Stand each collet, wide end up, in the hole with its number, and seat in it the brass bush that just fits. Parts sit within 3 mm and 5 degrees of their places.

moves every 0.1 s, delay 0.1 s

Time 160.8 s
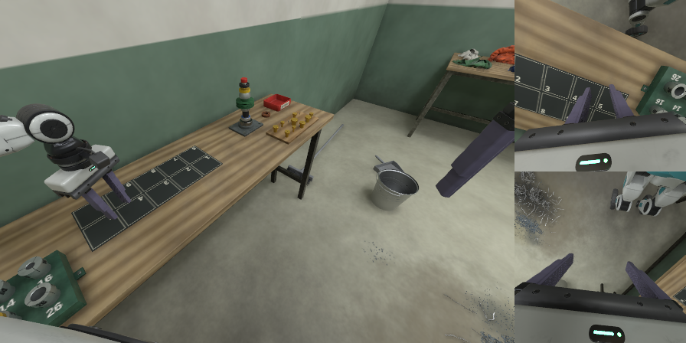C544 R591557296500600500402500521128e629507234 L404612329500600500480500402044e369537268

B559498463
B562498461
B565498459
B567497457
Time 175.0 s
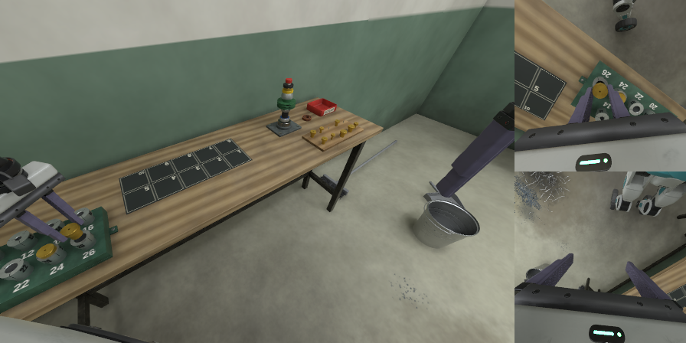C544 R591557296500600500402500521128e628507233 L383611310500600500477500403036e363534239

L500508500
L500510500
L500512500
L500511500
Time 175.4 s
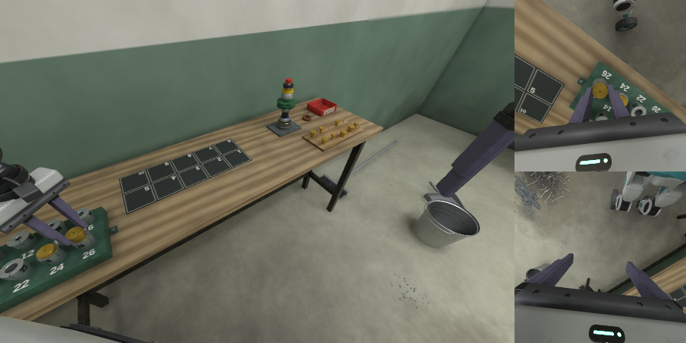C544 R591557296500600500402500521128e628507233 L383616311500600500477500403036e363534240

L500508500
L500504500
hold
hold
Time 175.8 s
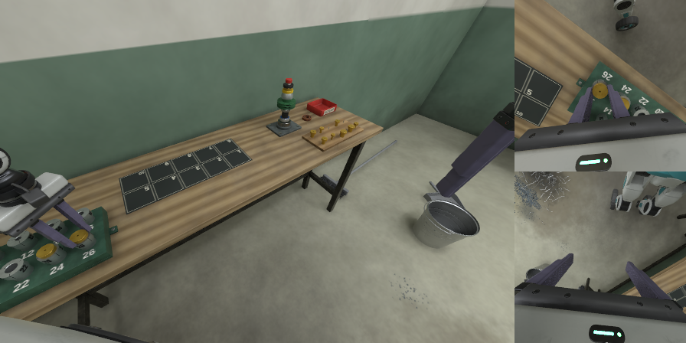C544 R591557296500600500402500521128e628507233 L383618311500600500477500403036e363534240

L500500500500500500510
hold
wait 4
L500498500
L500492500
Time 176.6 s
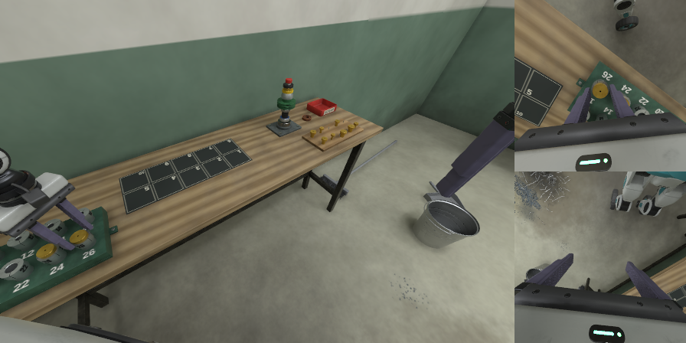C544 R591557296500600500402500521128e628507233 L383618311500600500477500403046e363534240

L500485500500500500487e499504497
L500483500
L500485500
L500492500
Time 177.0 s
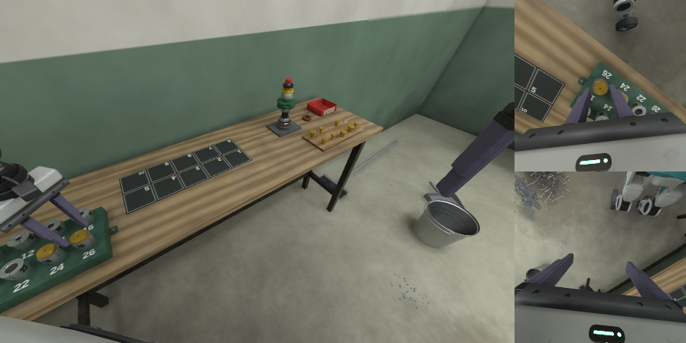C544 R591557296500600500402500521128e628507233 L383611311500600500477500403033e363535239

L500498500
hold
L500500500
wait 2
B502500498
B508500491
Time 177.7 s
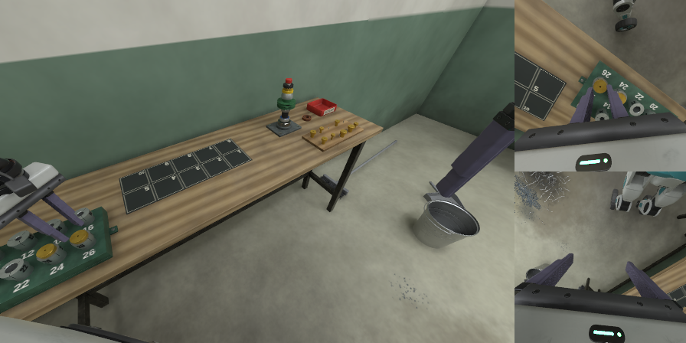C544 R591557296500600500402500521128e628507233 L383610311500600500477500403033e363535239

B518500480
L501500502 B527499470
B535499461
R501501500 L501500501 B543498452
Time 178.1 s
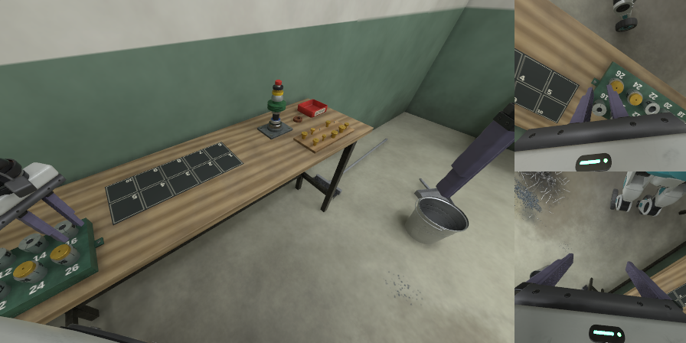C544 R591557296500600500402500521128e628507233 L383610311500600500477500403033e363535239

B550497445
B555497438
L501500501 B559497433
R501500500 B563496429
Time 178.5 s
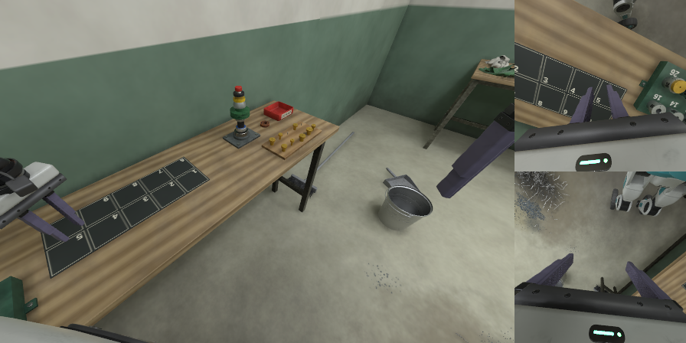C544 R591557296500600500402500521128e628508232 L384610311500600500477500403033e363535239

B566495426
L501500501 B567495424
B567495424
R500500499 B566495426
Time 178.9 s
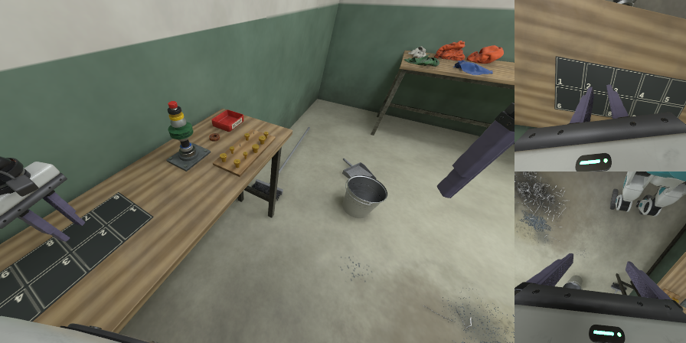C544 R591558296500600500402500521128e630508232 L384610311500600500477500403033e365535247

B563496429
B559496433
B555497438
L500499499 B549497445
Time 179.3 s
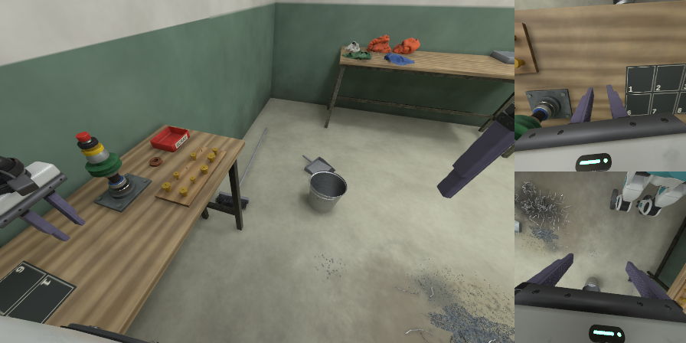C544 R591558295500600500402500521128e629508232 L384610311500600499477499403033e364535245

B542498452
B534499461
R499499499 B526500470
L499500498501500500500 B518500480
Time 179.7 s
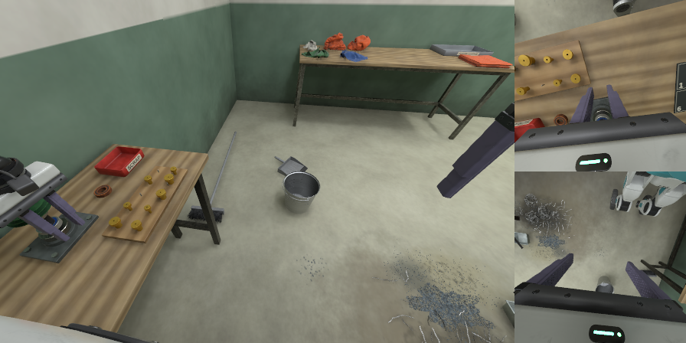C544 R591558295500600500402500521128e628508232 L384610311500600499477499403033e363535239

B509500490
L499500498
R499499499
hold
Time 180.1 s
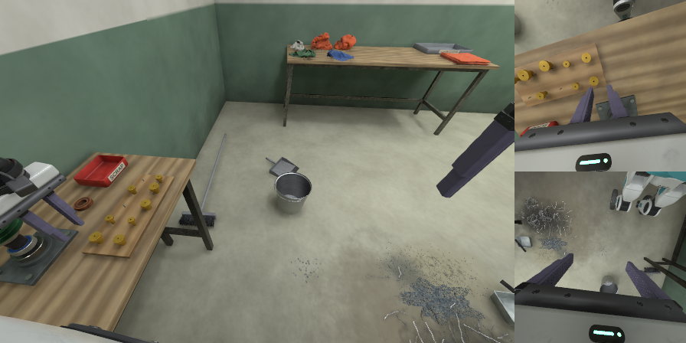C544 R591557296500600500402500521128e628507233 L383610311500600500477500403033e363535239

hold
hold
hold
L500500502
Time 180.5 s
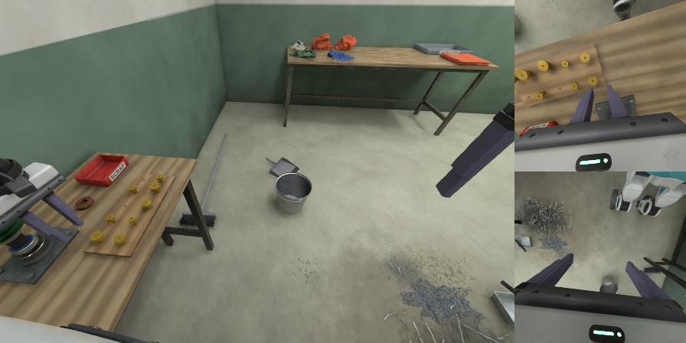C544 R591557296500600500402500521128e628507233 L383610311500600500477500403033e363535239

L501500511
L503500522
L504500535
L505500546500499500500
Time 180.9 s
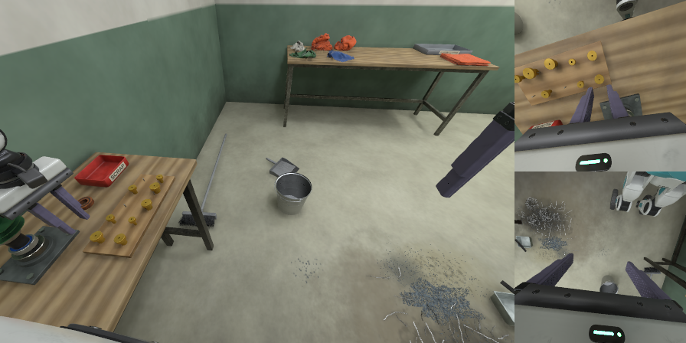C544 R591557296500600500402500521128e628507233 L384610320500600500477500403033e364536248

L506500551
L506500552
L506500552
L506501552
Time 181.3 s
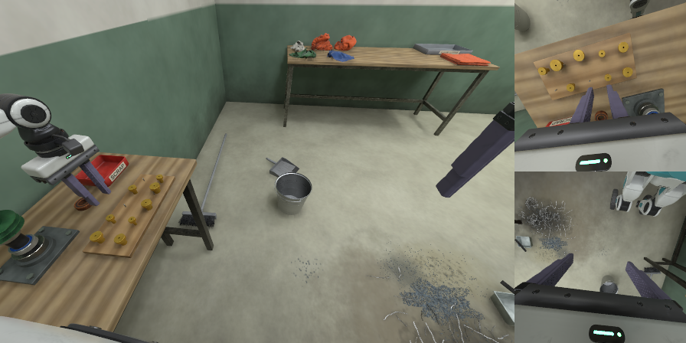C544 R591557296500600500402500521128e628507233 L387610346501600499478499402033e370538270

L506505547501499501500e523501542
L504510538
L502512524
L500514509
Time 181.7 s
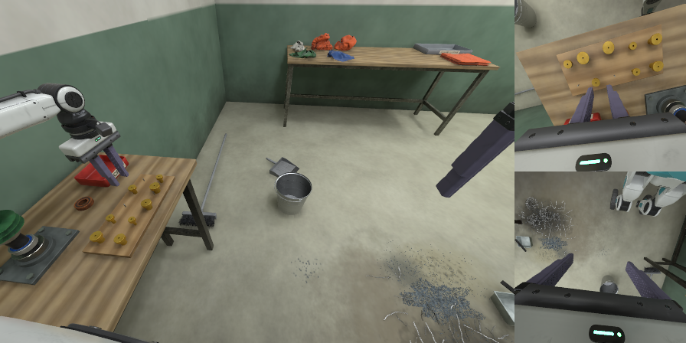C544 R591557296500600500402500521128e628507232 L389614359500600499479499402033e380539286

L499510502
hold
hold
hold
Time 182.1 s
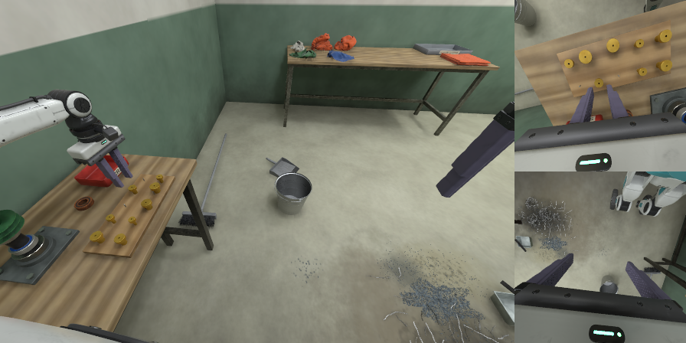C544 R591557296500600500402500521128e628507233 L389617360500600500479500402033e380540286

hold
hold
L499500499
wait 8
L504506500
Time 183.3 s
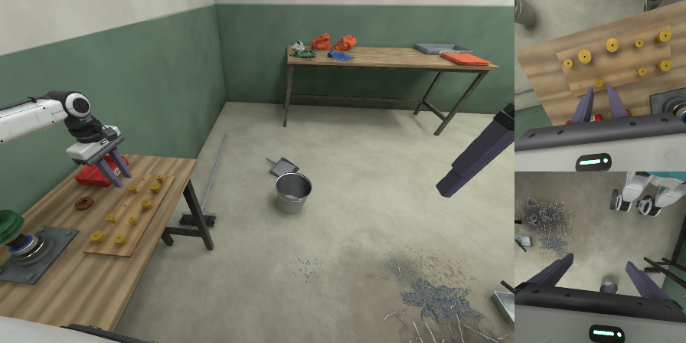C544 R591557296500600500402500521128e628507233 L389617360500600500479500402033e380540286

L507512501
L506516501
L503516501
L501515500
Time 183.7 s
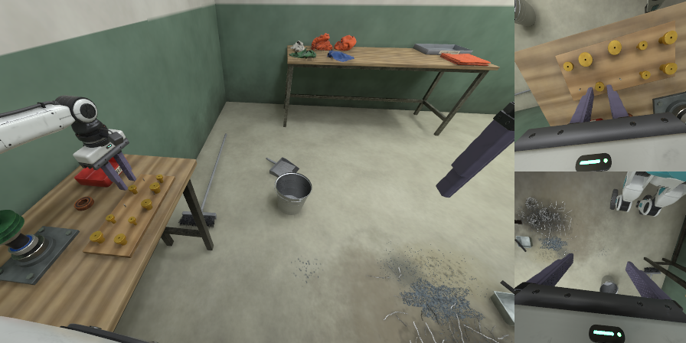C544 R591557296500600500402500521128e628507233 L391622360500600500479500402033e381542287

L500512500
L500507500
hold
hold
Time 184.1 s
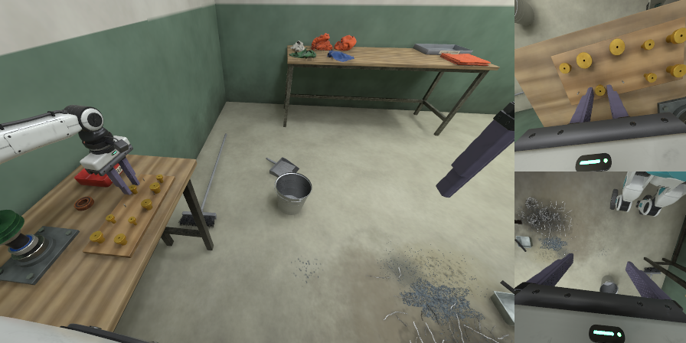C544 R591557296500600500402500521128e628507233 L391626360500600500479500402033e381543287

L500499500500500500468
hold
hold
hold
hold
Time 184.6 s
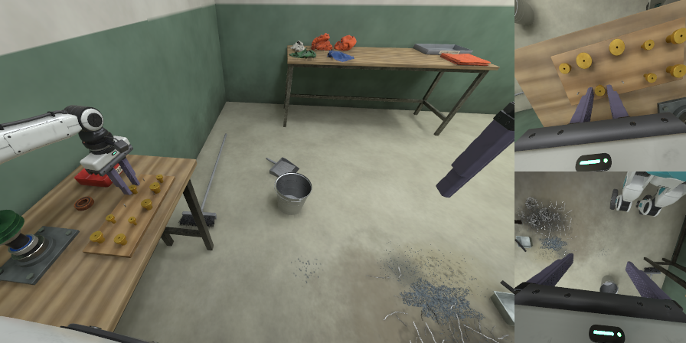C544 R591557296500600500402500521128e628507233 L391626360500600500479500402024e381543287

hold
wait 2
L500489500
L499476499
L498463496
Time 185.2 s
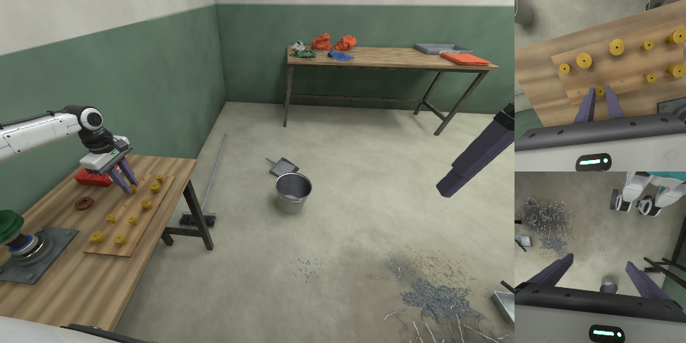C544 R591557296500600500402500521128e628507232 L391623360500600500479500402024e380542286

L497457489
L494463475
L491475460
L488488451
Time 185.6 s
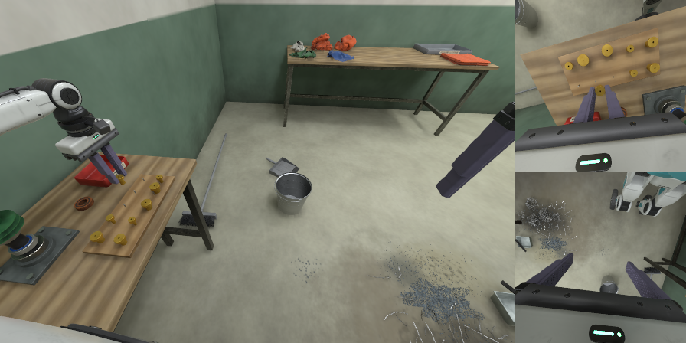C544 R591557296500600500402500521128e628507233 L388606349499600501479501402024e373538275

L487497448499500499500
L486500447
L485500446
L484501446e490498447
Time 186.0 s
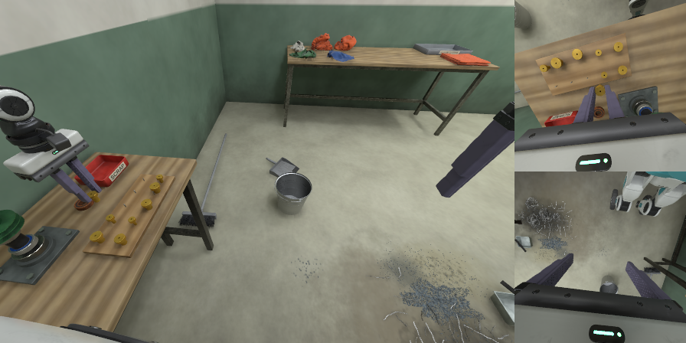C544 R591557296500600500402500521128e628507233 L383604329500600501479501402024e365536252

L484501447e494500448
L482501448e498499447
L480500449e503497448
L477500450e507498448
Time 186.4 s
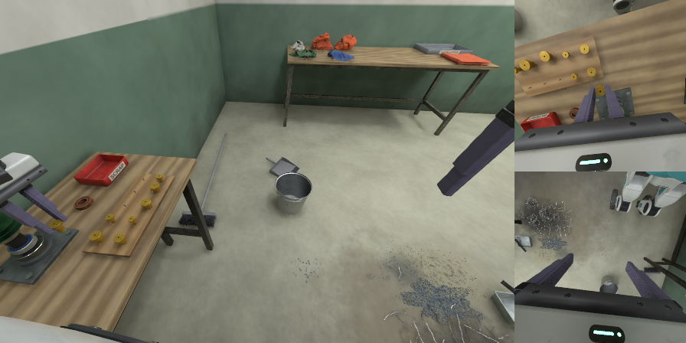C544 R591557296500600500402500521128e628507233 L374605303500600501479501402024e364535228

L475500452e510501451
L472500454
L468500456
L463500460
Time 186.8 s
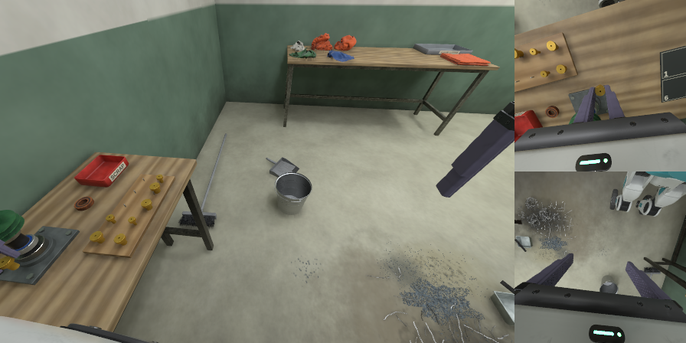C544 R591557296500600500402500521128e628507233 L363605284500600501479501402024e370535207

L458499467e510501479
L454500477e504503492
L454500487
L463500496
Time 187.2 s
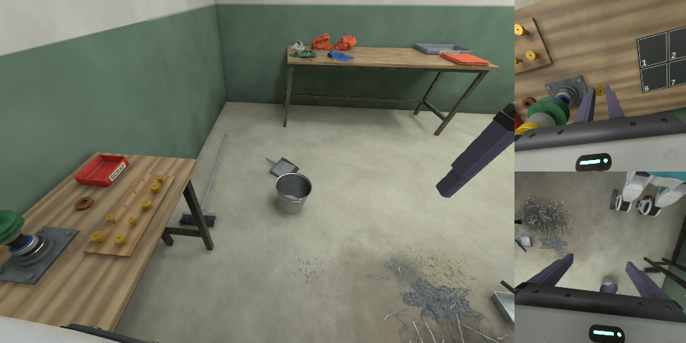C544 R591557296500600500402500521128e628508233 L345605271501600500479501402024e372535202

L475500502
L488500503
hold
hold
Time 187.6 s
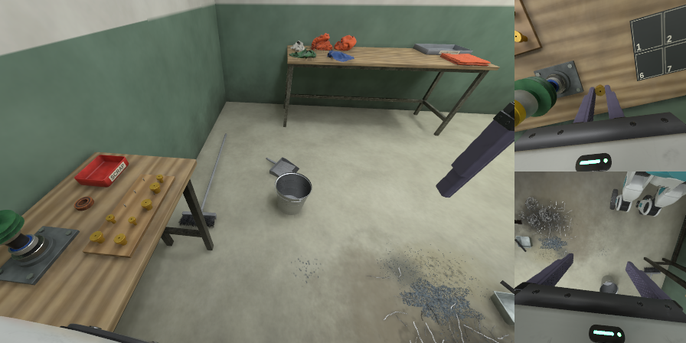C544 R591557296500600500402500521128e628507233 L335605271500600500479500402024e370535205

hold
B499500501
B494500506
B486500515
